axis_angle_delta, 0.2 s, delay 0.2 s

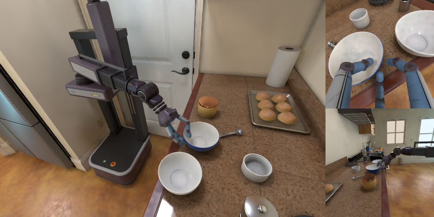R 337 755 984, 26 69 -67, 53 -69 -50, 34, tips 0 -25 147, 21 13 147, -21 13 147. Camera 754 858 1477, -73 -32 -61, -35 93 -8

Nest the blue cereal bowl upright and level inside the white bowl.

position: 0.0 0.0 0.0; rotation: -0.78 0.62 -0.07 0.1; gripper: 2.0; thumb: 0.0 0.8 0.0; index: -0.8 -0.5 0.0; middle: 0.3 -0.2 0.0
